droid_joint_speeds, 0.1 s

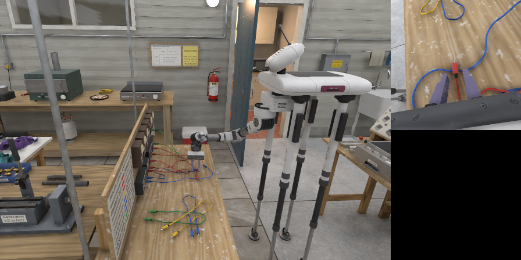R joints 78 53 -90 113 -92 78 -52, 671 23 53, 7 65 -76, 99 -12 -1, 29. Torso joints 675. Base. Camera 806 1383 889, -9 -92 -37, -100 9 1

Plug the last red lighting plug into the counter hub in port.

[0.01, -0.13, -0.21, -0.03, -0.22, -0.18, 0.04, 0.79, 0.000, 0.000, 0.000, 0.00]
